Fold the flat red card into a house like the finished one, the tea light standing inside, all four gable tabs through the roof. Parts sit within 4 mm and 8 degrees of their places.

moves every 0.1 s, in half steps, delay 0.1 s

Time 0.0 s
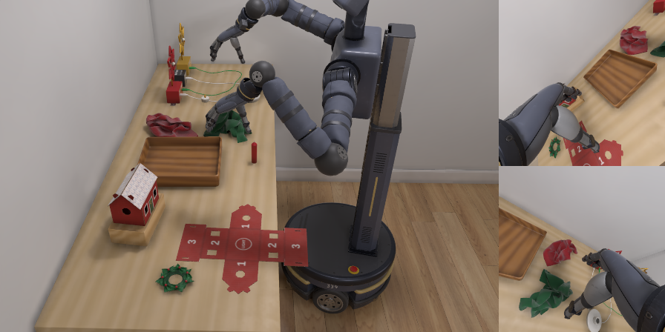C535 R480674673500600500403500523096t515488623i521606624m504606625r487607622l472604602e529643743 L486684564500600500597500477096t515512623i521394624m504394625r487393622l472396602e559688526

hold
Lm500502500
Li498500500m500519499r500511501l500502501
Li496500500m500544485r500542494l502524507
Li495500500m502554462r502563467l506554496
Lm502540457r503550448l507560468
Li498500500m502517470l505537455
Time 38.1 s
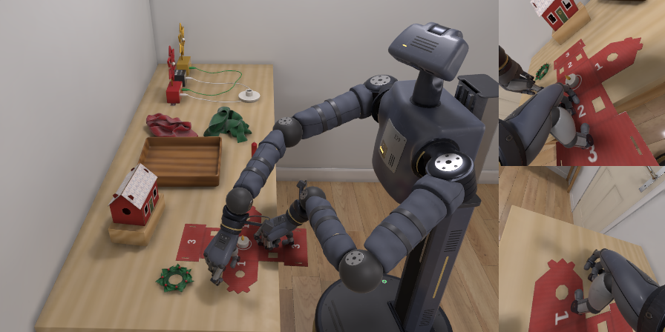C535 R485752474504600507445508417028t516517606i516577607m506543575r490540566l479539559e530688562 L520756506502600501600498502028t516483606i516423607m506457575r490460567l479461560e562696428

R499524502500502500500
R503514507
R506506509
R508506510
R507506512i500499501
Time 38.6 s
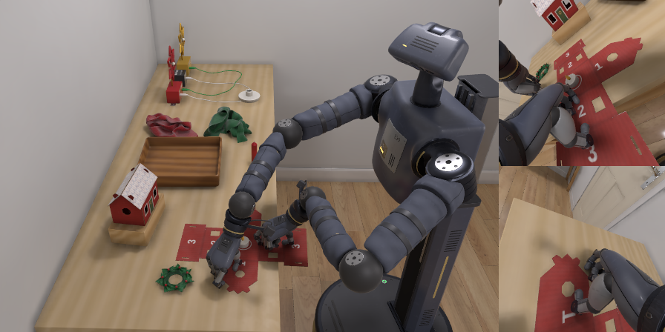C535 R487756475504600507444507417028t516517606i516577607m506543575r490540566l479539559e530690563 L520756506502600501600498502028t516483606i516423607m506457575r490460567l479461560e562696428

R505506510
R505504508
R503498507
R501490506499500497500
R498480506498500499500i501495499
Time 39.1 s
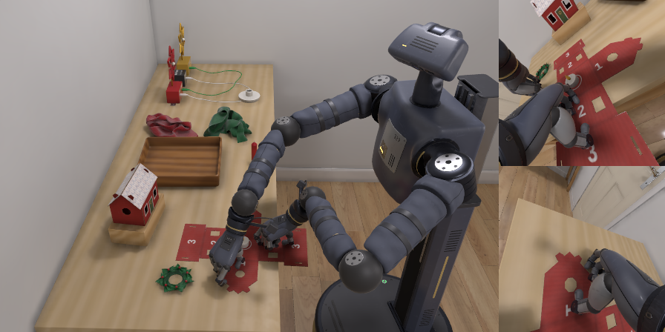C535 R488755477504600506444507417029t516517606i515580609m506543575r490540566l479539559e529690567 L520756506502600501600498502028t516483606i516424607m506457575r490460567l479461560e562696428

R499472509496498502500
R499462516495498504500i501493498e485476531
R501456524495500504500i501492498
R501450539494500501500
R503452552494500501500i501491498
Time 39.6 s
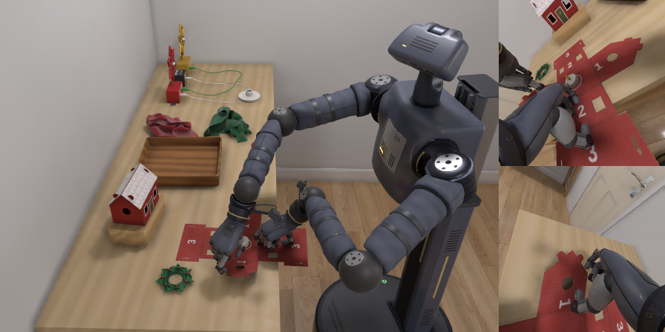C535 R488745480500600502444502417029t516517606i515580608m506543575r490540566l479539559e526685573 L520756507502600501600498502028t516483606i516424607m506457575r490460567l479461560e562696428

R505462567i501490497
R502468572i500499500
R500486571i499504501e499484573 Li498489504
R500502567
R501514558
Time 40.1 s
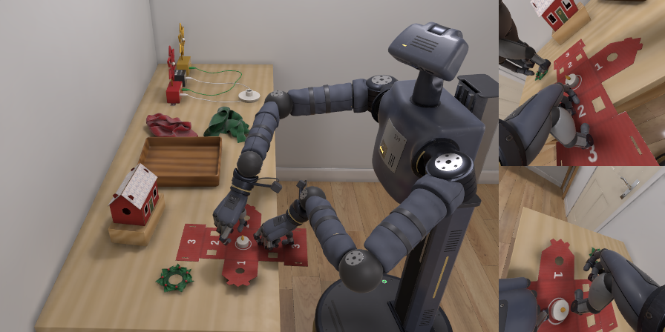C535 R490737497500600500444500417026t516517606i516574607m506543575r490540566l479539559e524681593 L520756507502600501600498502028t516483606i516423608m506457575r490460567l479461560e562696428

R500518545i500501500
R498518529
R498512515
R497504498
R495496485
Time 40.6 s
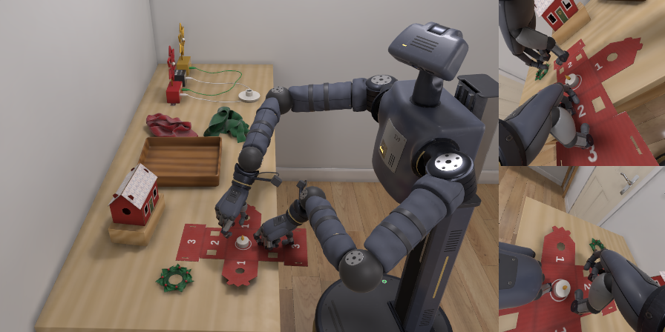C535 R491739506500600500444500417027t516517606i516576607m506543575r490540566l479539559e525682603 L520756507502600501600498502028t516483606i516423607m506457575r490460567l479461560e562696428

R494490468
R493486455
R493490444
R493496441e494490442
R489500450e497494448
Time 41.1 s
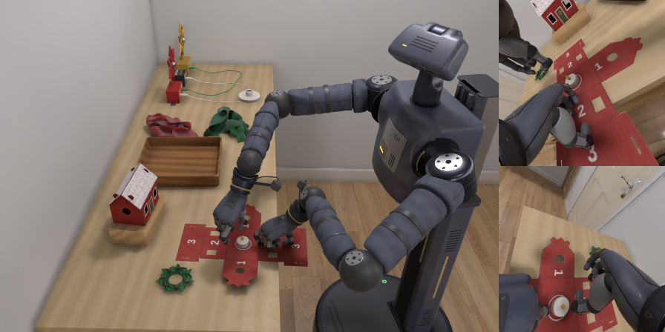C535 R490737495500600500445500417027t516517606i516576607m506543575r490540566l479539559e524681594 L520756507502600501600498502028t516483606i516423607m506457575r490460567l479461560e562696428

R484500461
R478496474
R476488482 Li499490504
R481490493
L499518497
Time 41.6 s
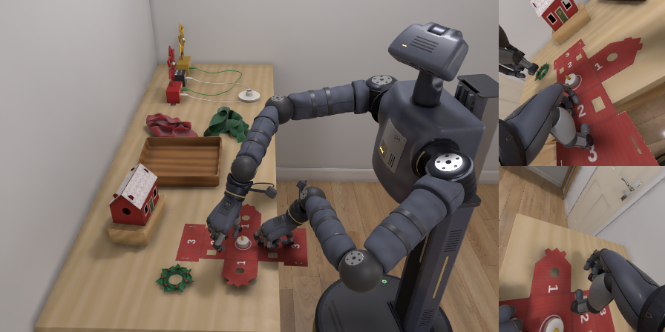C535 R486734487500600500444500417027t516517606i516576607m506543575r490540566l479539559e524680584 L520756507502600501600498502028t516483606i516423607m506457575r490460567l479461560e562696428

hold
hold
R491532466509500494500
R490560434519500488500
R493574429521500485500 Li499491505
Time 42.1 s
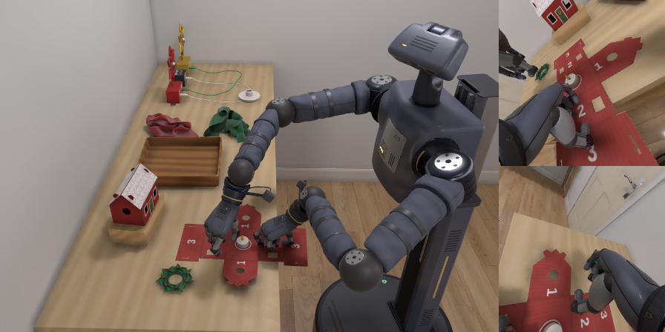C535 R485738483503600504445505417027t516517606i516576607m506543575r490540566l479539559e524680579 L520756507502600500600498503028t516483606i516423607m506457575r490460567l479461560e562696428

R495574445519500488500
R498562470513500491500
R501546491 Li498491505
R503528507
R510514514
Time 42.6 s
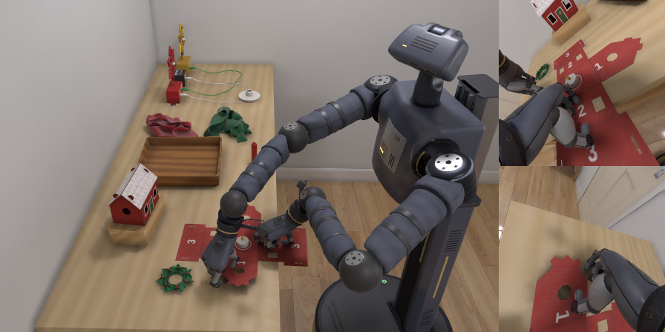C535 R485753474511598516446519418027t516517606i516576607m506543575r490540566l479539559e533687553 L520756507502600501600498502028t516483606i516423608m506457575r490460567l479461560e562696428

R514504519
R513502520e483492539
R506496516499500502500 Li498491504
R501488510496500502500
R499478509492500505500
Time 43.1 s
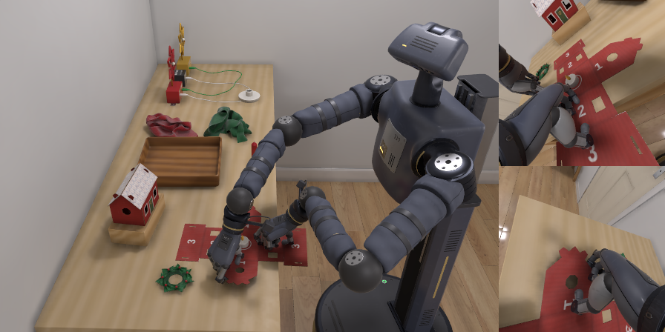C535 R488753478509598515445518418027t516517606i516576607m506543575r490540566l479539559e530687562 L520756507502600501600498502028t516483606i516423608m506457575r490460567l479461560e562696428

R499470513490500505500
R498464518486500508500
R498462525485500509500
R500464533487500509500
R502466542490500505500
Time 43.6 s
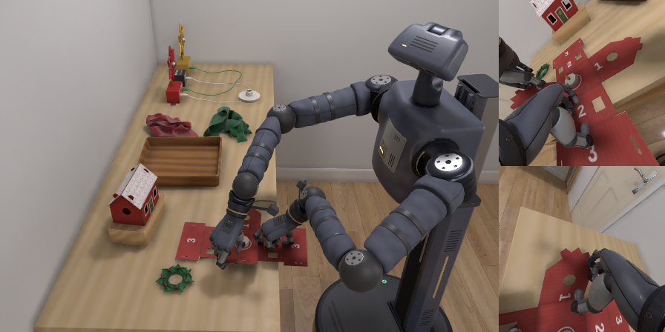C535 R489745482503600505445506417027t516517606i516576607m506543575r490540566l479539559e526684575 L520756507502600501600498502028t516483606i516423608m506457575r490460567l479461560e562696428

R500470548493500503500
R499476554e495480561
R501486558
R502494560
R501506555
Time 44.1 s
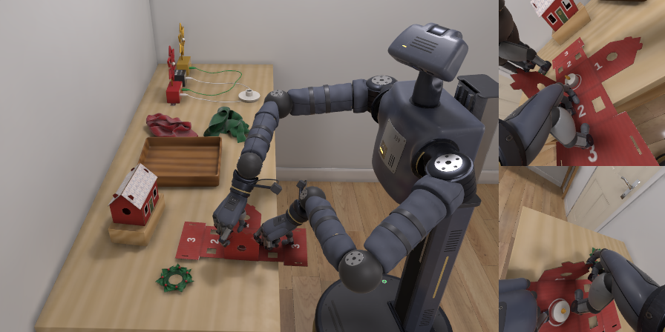C535 R490737497499600500444500417027t516517606i516576607m506543575r490540566l479539559e524680592 L520756507502600501600498502028t516483606i516423608m506457575r490460567l479461560e562697428

R499516547
R498518532 Li499492504
R498514518
R498506503i499500501m500500499
R498500492i499499501
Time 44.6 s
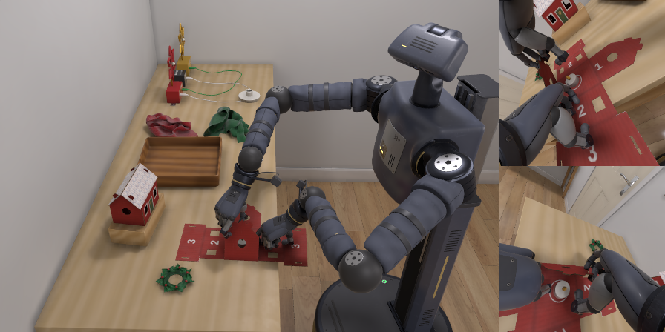C535 R490739506500600500444500417028t516517606i517577607m506543575r490540566l479539559e525681603 L520756507502600501600498502028t516483606i516423608m506457575r490460567l479461560e562697428

R496494476
R494488458
R492488445
R494492439e496494443
R491498447e497492446
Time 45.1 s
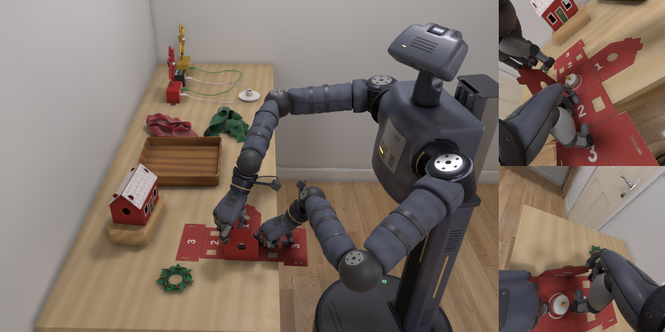C535 R490737496500600500444500417027t516517606i516576608m506543574r490540566l479539559e524680595 L520756507502600501600498502028t516483606i516423608m506457575r490460567l479461560e562697428

R486500458
R481496471
R475488479
R480490490
R490496496
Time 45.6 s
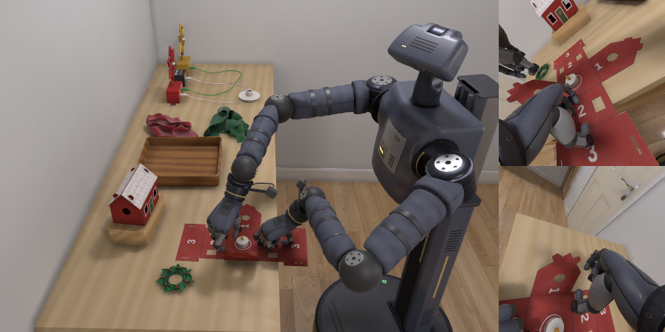C535 R486735487500600500444500417027t516517606i516576608m506543574r490540566l479539559e524679584 L520756507502600501600498502028t516483606i516423607m506457575r490460567l479461560e562697428

R496502500
hold
hold
hold
R499502542498490499500 Li498492504
R502502582497480501500
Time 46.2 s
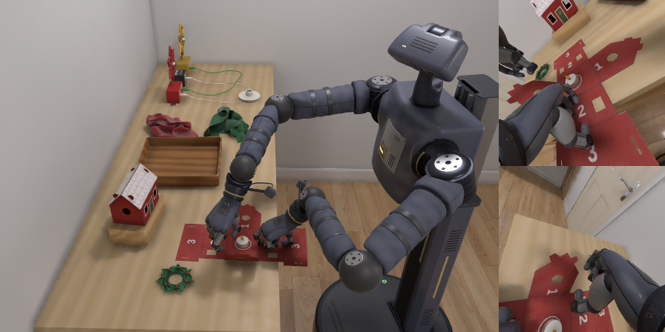C535 R486734487500600500445500416027t516517606i516576608m506543574r490540566l479539559e524679583 L520756507502600501600498502028t516483606i516423607m506457575r490460567l479461560e562697428

R503504604496476502500
R508506602496476500500e514506604
R510510599497476498500e520504598
R513512596498476499500
R514514597497478501500
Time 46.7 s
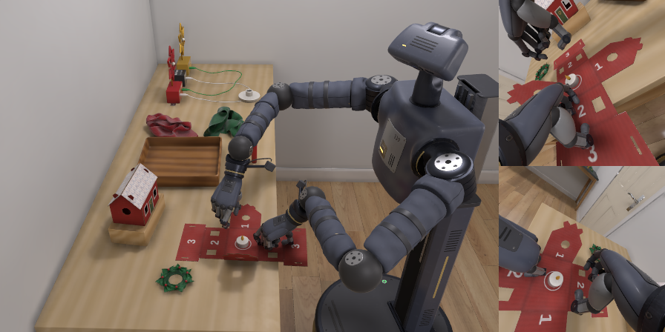C535 R488735514499600497464497407027t516517606i516576608m506543574r490540566l479539559e526681609 L520756507502600501600498502028t516483606i516423607m506457575r490460567l479461560e562696428

R516514598497478501500
R519516597498476499500
R516516593497476501500
R515524588497478501500e542510565
R513534577498482499500e535510549
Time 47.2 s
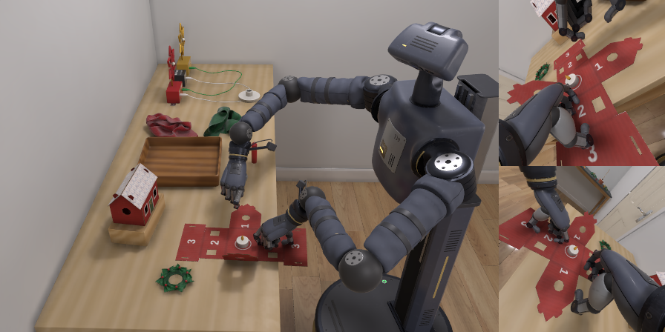C535 R493739539498600493485493401027t516517606i516576608m506543574r490540566l479539559e536685631 L520756507502600501600498502028t516483606i516423607m506457575r490460567l479461560e562696428

R508552555498486499500
R503564533498492499500 Li499493504
R499546516501496498500
R497518505
R498504499
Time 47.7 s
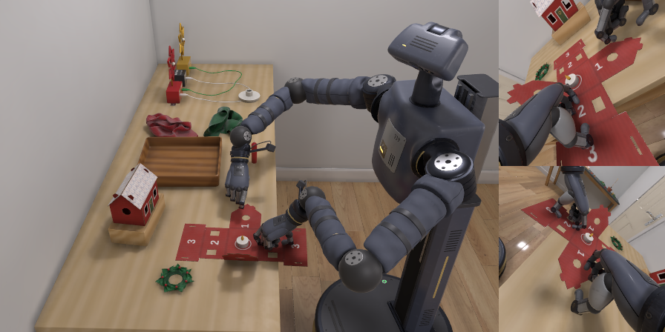C535 R495750550499600492493492401027t516517606i516576608m506543574r490540566l479539559e543690638 L520756507502600501600498502028t516483606i516424607m506457575r490460567l479461560e562696428

R499502497500500500500
R498502499
R497504501
R497516501
R498528499
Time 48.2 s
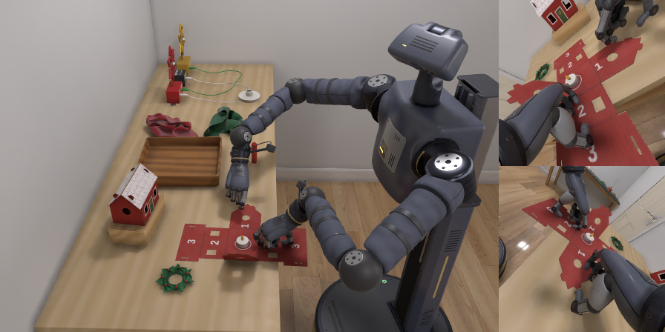C535 R495750550499600492494492401027t516517606i516576608m506543574r490540566l479539559e543690638 L520756507502600501600498502028t516483606i516424607m506457575r490460567l479461560e562696428

R498530496
R496524495
R496514491
R497506486
R499504483
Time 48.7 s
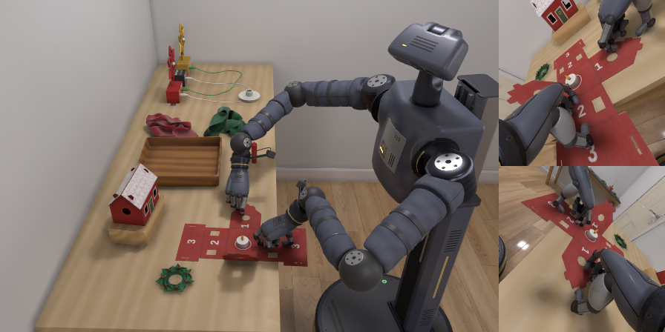C535 R495756549499600492493492401027t516517606i516576608m506543574r490540566l479539559e543693637 L520756507502600501600498502028t516483606i516423607m506457575r490460567l479461560e562696428

R499504483
R500504486
R501504487t501501500
R501496487t501502500
R500488488t502503499
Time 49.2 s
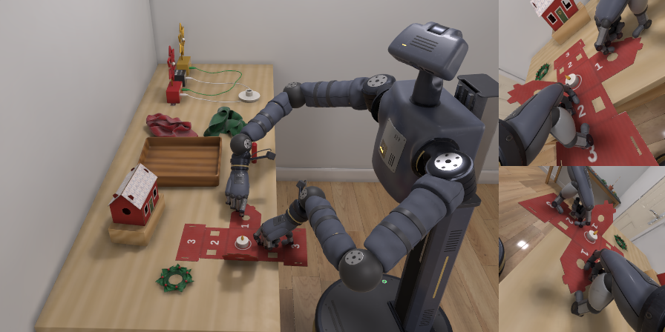C535 R495755547499600493493493400030t515515607i516576608m506543574r490540566l479539559e542693635 L520756507502600500600498503028t516483606i516423607m506457575r490460567l479461560e562696428

R500474488e494484501
R501464487t504504498e495478504
R501452479e491474499
R502450475t504505498
R502474485t504505497
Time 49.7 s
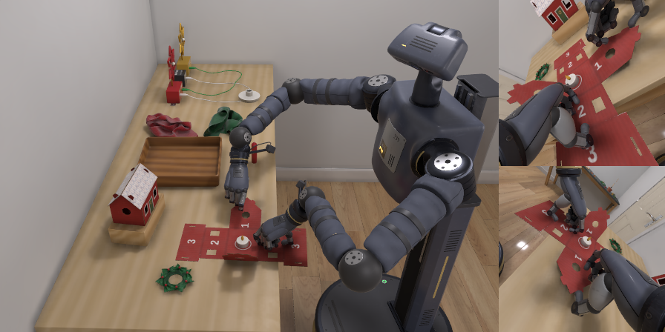C535 R495746545499600493493492400029t515516608i516576608m506543574r490540566l479539559e540689635 L520756507502600500600498503028t516483606i516424607m506457575r490460567l479461560e562696428

R502508501
R502530515
R502534523497500498500
R502534523483500501500 Li498492504
R500532519471500501500t500499500
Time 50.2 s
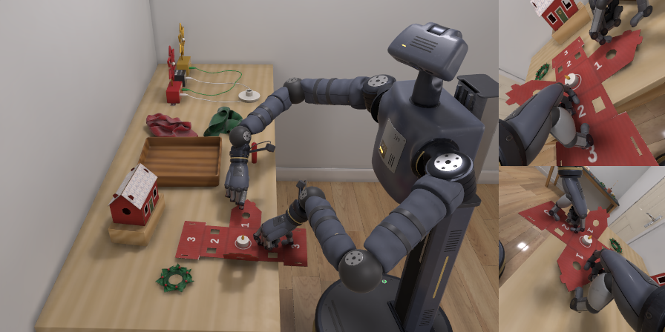C535 R495748548499600492494492401024t518521605i516576608m506543574r490540566l479539559e542689637 L520756506502600501600498503028t516483606i516424607m506457575r490460567l479461560e562696428

R499522513478502500500t498497501
R497510505
R497502498497500501500t498498501
R497502498
R497502501500500500500
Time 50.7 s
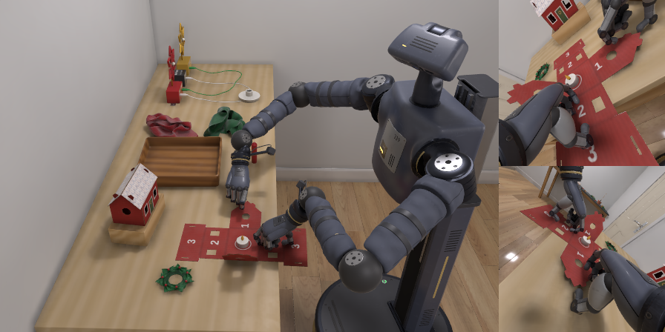C535 R495752550498597477494477403027t516518606i516576608m506543574r490540566l479539559e547695641 L520756507502600501600498502028t516483606i516423607m506457575r490460567l479461560e562696428

R498504499
R498508489503500499500
R497514479506500499500
R496510473 Li499493505
R495502471
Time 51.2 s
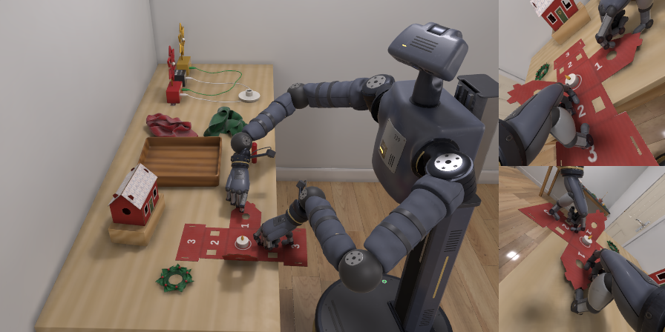C535 R495754547499598480494480402027t516518606i516576608m506543574r490540566l479539559e546696639 L520756507502600501600498502028t516483606i516423607m506457575r490460567l479461560e562696428

R495486478
R496474488 Li498492505
R498462489497500501500
R497452486e492476502
R496442476497500501500e486470496
